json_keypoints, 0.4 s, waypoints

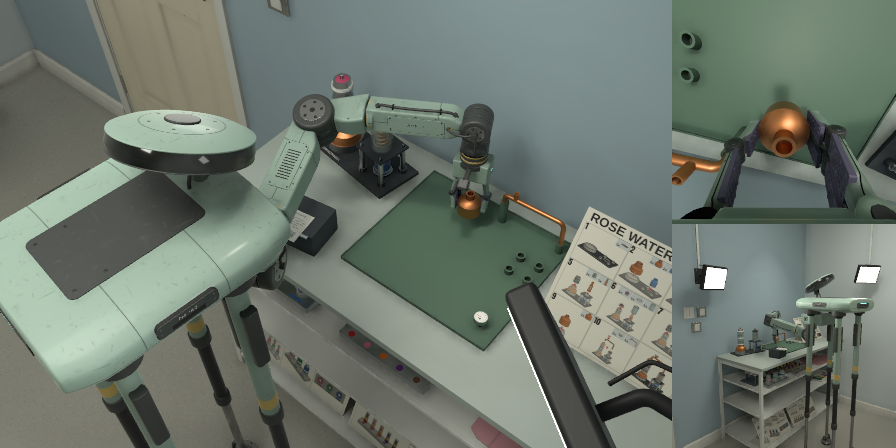R 762 -133 89, 0 0 -100, -39 92 0, 56. Base. Camera -257 -909 1442, 41 53 -75, 74 -67 -7
{"arm": {"points": [762.0, -132.0, 208.7, 776.7, -167.8, 88.9, 747.1, -97.3, 88.6]}, "base": [0.0, 0.0, 0.000]}

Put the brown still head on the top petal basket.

{"arm": {"points": [784.7, -27.0, 306.9, 797.6, -58.7, 186.9, 771.2, 4.0, 186.8]}, "base": [0.0, 0.1, 0.000]}
